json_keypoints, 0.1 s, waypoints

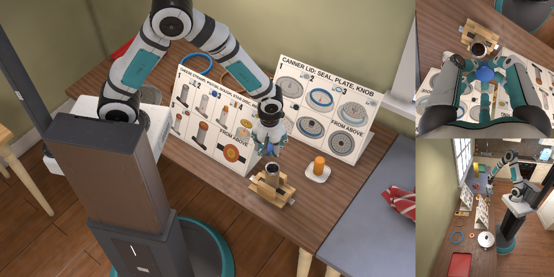R 189 -423 242, 2 2 -100, 79 61 3, 34, tips 0 -24 146, 23 -8 146, 15 21 146, -15 21 146, -23 -7 146. Base. Camera -732 -573 1483, 58 23 -78, 26 -96 -9
{"arm": {"points": [185.7, -425.6, 362.2, 167.3, -439.8, 241.4, 209.8, -407.0, 243.1], "thumb": [0.0, -23.9, 145.9], "index": [23.3, -7.6, 145.9], "middle": [14.9, 20.7, 146.0], "ring": [-14.6, 20.5, 145.9], "little": [-23.2, -7.4, 145.8]}, "base": [0.0, 0.0, 0.000]}

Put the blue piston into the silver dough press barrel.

{"arm": {"points": [175.2, -442.7, 350.8, 159.8, -453.7, 230.7, 191.6, -430.3, 231.0], "thumb": [0.0, -11.9, 140.3], "index": [7.2, -1.6, 137.8], "middle": [5.4, 7.6, 138.1], "ring": [-5.4, 7.4, 138.1], "little": [-7.4, -2.6, 138.0]}, "base": [0.5, 0.4, 0.000]}
